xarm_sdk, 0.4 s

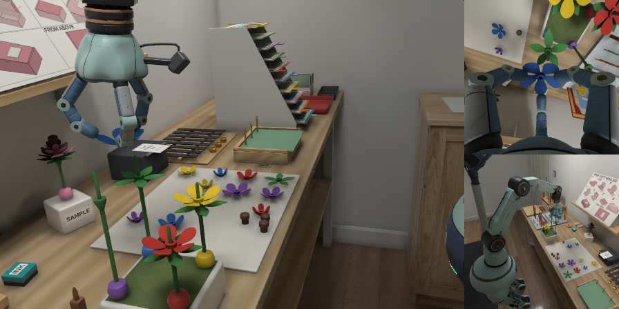R 550 204 1057, 15 0 -99, 18 98 3, 46, tips 0 -33 134, 26 14 133, -27 15 133. Base. Camera 191 677 1236, 34 -87 -36, -94 -33 -7
arm.set_servo_cartesian([549.5, 204.2, 1057.0, 178.5, 8.6, 169.5])
arm.set_gripper_position(277)
arm.move_thumb(0.0, -32.7, 134.4)
arm.move_index(26.2, 14.3, 132.6)
arm.move_middle(-26.8, 15.1, 132.9)
base.move(0.0, 0.0, 0.0)

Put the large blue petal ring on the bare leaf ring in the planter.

arm.set_servo_cartesian([544.3, 213.7, 1055.0, 178.5, 8.1, 169.5])
arm.set_gripper_position(188)
arm.move_thumb(0.0, -32.7, 134.2)
arm.move_index(23.9, 13.7, 131.9)
arm.move_middle(-24.0, 13.9, 131.9)
